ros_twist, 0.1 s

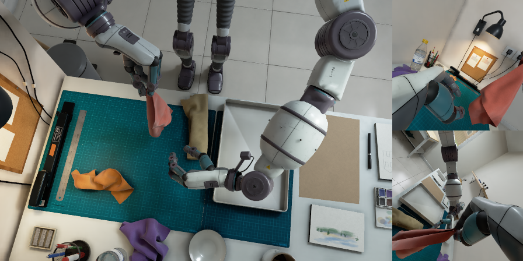R 635 -83 373, 49 9 -87, 14 98 17, 0, tips 19 50 153, 25 68 155, 9 56 78. L 739 14 146, -63 -62 -47, -66 74 -8, 28, tips 21 -34 153, 30 -82 155, 6 -82 154. Base. Camera 924 78 1038, -29 -3 -96, -14 99 1

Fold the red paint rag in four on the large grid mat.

right_twist: {linear: {x: 0.000, y: 0.000, z: 0.000}, angular: {x: 0.00, y: 0.00, z: 0.00}}
right_gripper: {position: 0.000}
right_thumb: {thumb_x: 0.000, thumb_y: 0.000, thumb_z: 0.000}
right_index: {index_x: 0.000, index_y: 0.000, index_z: 0.000}
right_middle: {middle_x: 0.000, middle_y: 0.000, middle_z: 0.000}
left_twist: {linear: {x: 0.000, y: 0.000, z: 0.000}, angular: {x: 0.00, y: 0.00, z: 0.00}}
left_gripper: {position: 0.028}
left_thumb: {thumb_x: 0.000, thumb_y: 0.000, thumb_z: 0.000}
left_index: {index_x: 0.000, index_y: 0.000, index_z: 0.000}
left_middle: {middle_x: 0.000, middle_y: 0.000, middle_z: 0.000}
cmd_vel: {linear: {x: 0.000, y: 0.000}, angular: {z: 0.00}}
